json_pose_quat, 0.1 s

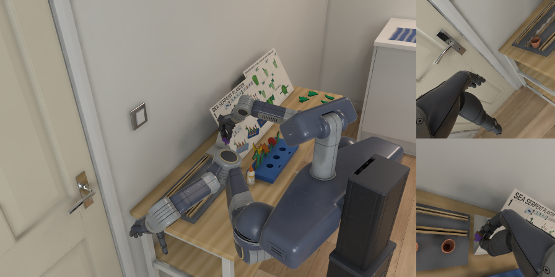R 659 -262 937, 1 1 -100, 98 -19 1, 1, tips 15 38 124, 25 53 126, 6 54 125, -10 43 56, -22 42 51. L 398 340 951, 0 0 -100, -100 0 0, 96, tips 15 12 123, 21 -106 124, 4 -106 125, -13 -107 122, -28 -104 102. Base. Camera -373 765 1891, 63 -55 -55, -69 -72 -5
{"right": {"position": [0.659, -0.262, 0.937], "rotation": [0.000, -0.770, -0.638, -0.005], "gripper": 0.001, "thumb": [0.015, 0.038, 0.124], "index": [0.025, 0.053, 0.126], "middle": [0.006, 0.054, 0.125], "ring": [-0.010, 0.043, 0.056], "little": [-0.022, 0.042, 0.051]}, "left": {"position": [0.398, 0.340, 0.951], "rotation": [0.000, -0.707, 0.707, 0.001], "gripper": 0.096, "thumb": [0.015, 0.012, 0.123], "index": [0.021, -0.106, 0.124], "middle": [0.004, -0.106, 0.125], "ring": [-0.013, -0.107, 0.122], "little": [-0.028, -0.104, 0.102]}, "base": [0.000, 0.000, 0.000]}

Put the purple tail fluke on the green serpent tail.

{"right": {"position": [0.650, -0.303, 0.937], "rotation": [-0.002, -0.820, -0.572, -0.001], "gripper": 0.000, "thumb": [0.018, 0.052, 0.119], "index": [0.022, 0.045, 0.123], "middle": [0.006, 0.049, 0.122], "little": [-0.021, 0.041, 0.051]}, "left": {"position": [0.398, 0.340, 0.950]}}
